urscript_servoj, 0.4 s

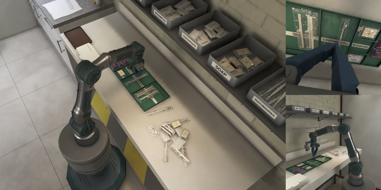R joints -13 14 95 0 71 19, 525 116 98, 1 0 -100, 10 100 0, 0. Torso joints 18. Base. Camera -61 -843 1422, 32 49 -81, 84 -55 0
servoj([-0.2289, 0.2389, 1.6531, 0.0021, 1.2384, 0.3245])
rq_move(255)
set_torso([0.018])
set_base([0.000, 0.000, 0.0000])

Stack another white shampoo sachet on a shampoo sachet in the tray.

servoj([-0.0215, 0.1107, 1.8067, 0.0005, 1.2141, 0.5243])
set_base([0.000, 0.000, 0.0001])
